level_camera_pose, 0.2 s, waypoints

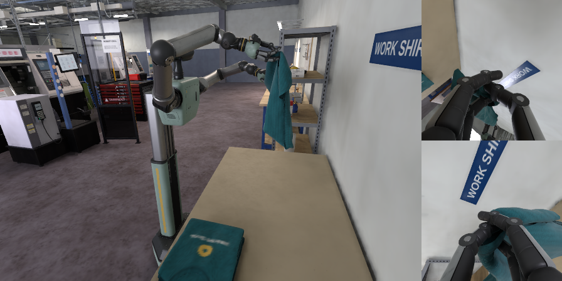R 302 12 1095, 94 27 -19, -33 81 -48, 0, tips 0 7 141, 23 -14 139, 0 19 152, -23 -11 140. L 415 188 1496, 53 30 -79, 58 -81 8, 0, tips 0 -5 139, 23 9 139, 0 -19 150, -23 7 140. Base. Camera 822, -1 36 93, 100 3 0
R575503524594527481467581452000t500500500i500500500m500500500r500500500 L604547624553530421558419508000t500500500i500500500m500500500r500500500 B500500500

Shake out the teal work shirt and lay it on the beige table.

R578500525594523477468575442000t500518486m500465485r500497499 L603555619553528420565426516000t500484488m500530487r500503499
